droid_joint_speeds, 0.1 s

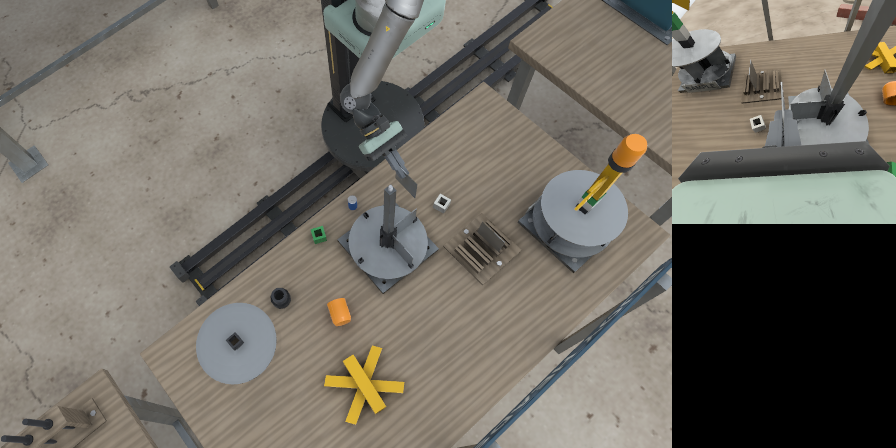R joints 15 39 -42 124 -64 -62 -140, 489 -325 893, 83 -3 -56, -3 -100 0, 1. Torso joints 469. Base. Camera 959 -832 2178, -34 21 -92, 64 76 -7

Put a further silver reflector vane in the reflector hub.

[0.02, 0.02, 0.00, -0.02, -0.01, -0.01, 0.02, 1.00, 0.000, 0.000, -0.055, 0.00]
